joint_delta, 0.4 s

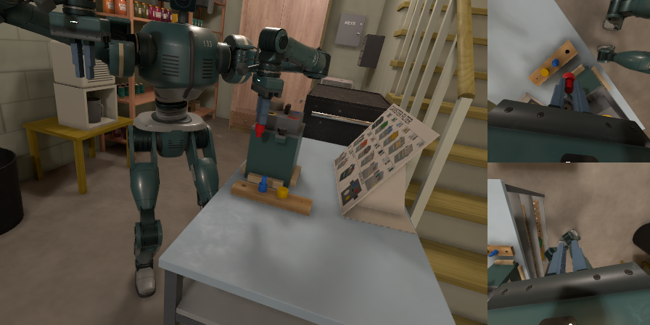R joints 140 72 -112 120 -64 105 78, 335 -315 315, 0 0 -100, -50 -87 0, 13. L joints 96 35 -82 103 -83 100 -30, 440 121 232, 0 0 -100, -99 15 0, 15. Torso joints 342. Base. Camera 1120 -310 433, -80 46 -39, 45 88 13

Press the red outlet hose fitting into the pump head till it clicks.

R501499501499501501501500 L598615489533585546501492 T499 B500500500
